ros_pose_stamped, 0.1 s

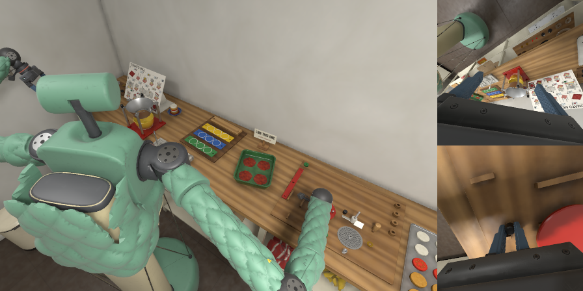R 164 -850 25, 0 0 -100, 90 -44 0, 18. L 519 639 424, 12 -41 -90, 96 29 0, 110. Base. Camera -454 -516 1098, 70 13 -70, 17 -99 -1
right_pose: {position: {x: 0.1640, y: -0.8500, z: 0.0249}, orientation: {x: 0.848, y: 0.530, z: -0.001, w: 0.001}}
right_gripper: {position: 0.0180}
left_pose: {position: {x: 0.5194, y: 0.6390, z: 0.4236}, orientation: {x: 0.583, y: 0.782, z: -0.131, w: 0.174}}
left_gripper: {position: 0.1100}
base: {forward: 0.0000, left: 0.0000, turn_left: 0.000}

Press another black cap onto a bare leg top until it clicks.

right_pose: {position: {x: 0.1638, y: -0.8499, z: 0.0252}, orientation: {x: 0.848, y: 0.530, z: -0.001, w: 0.001}}
right_gripper: {position: 0.0000}
left_pose: {position: {x: 0.5193, y: 0.6391, z: 0.4236}, orientation: {x: 0.583, y: 0.783, z: -0.131, w: 0.174}}
base: {forward: -0.0001, left: 0.0000, turn_left: 0.000}
